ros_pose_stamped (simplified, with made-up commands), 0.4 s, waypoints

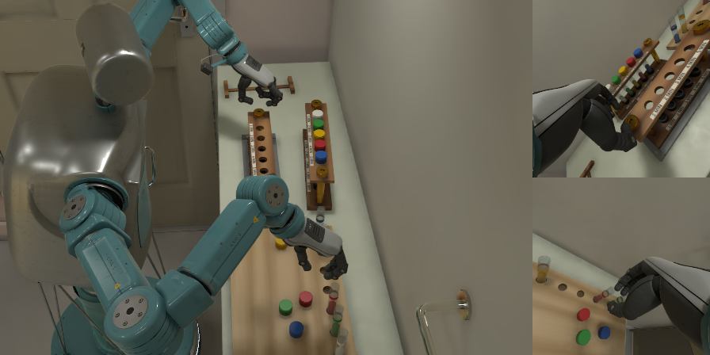R 523 -329 157, 1 0 -100, 95 -30 1, 24, tips 15 26 124, 21 65 125, 4 66 125. L 450 190 139, 3 -1 -100, -95 31 -3, 19, tips 18 -23 106, 17 -71 107, 6 -43 74. Base. Camera 367 -965 1066, 6 70 -72, 100 -8 0
right_pose: {position: {x: 0.5232, y: -0.3286, z: 0.1573}, orientation: {x: 0.807, y: 0.591, z: 0.004, w: 0.001}}
right_gripper: {position: 0.0243}
right_thumb: {thumb_x: 0.0154, thumb_y: 0.0263, thumb_z: 0.1240}
right_index: {index_x: 0.0213, index_y: 0.0651, index_z: 0.1250}
right_middle: {middle_x: 0.0042, middle_y: 0.0662, middle_z: 0.1249}
left_pose: {position: {x: 0.4503, y: 0.1905, z: 0.1386}, orientation: {x: -0.589, y: 0.808, z: -0.013, w: 0.009}}
left_gripper: {position: 0.0188}
left_thumb: {thumb_x: 0.0175, thumb_y: -0.0232, thumb_z: 0.1059}
left_index: {index_x: 0.0169, index_y: -0.0706, index_z: 0.1072}
left_middle: {middle_x: 0.0065, middle_y: -0.0434, middle_z: 0.0745}
base: {forward: 0.0000, left: 0.0000, turn_left: 0.000}

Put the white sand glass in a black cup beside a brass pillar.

right_pose: {position: {x: 0.5505, y: -0.4218, z: 0.1472}, orientation: {x: 0.807, y: 0.591, z: 0.002, w: -0.001}}
right_gripper: {position: 0.0253}
right_thumb: {thumb_x: 0.0153, thumb_y: 0.0266, thumb_z: 0.1247}
right_index: {index_x: 0.0213, index_y: 0.0670, index_z: 0.1247}
right_middle: {middle_x: 0.0042, middle_y: 0.0671, middle_z: 0.1247}
left_gripper: {position: 0.0186}
left_thumb: {thumb_x: 0.0181, thumb_y: -0.0232, thumb_z: 0.1059}
left_index: {index_x: 0.0170, index_y: -0.0707, index_z: 0.1072}
left_middle: {middle_x: 0.0065, middle_y: -0.0435, middle_z: 0.0746}
base: {forward: 0.0000, left: 0.0001, turn_left: 0.000}
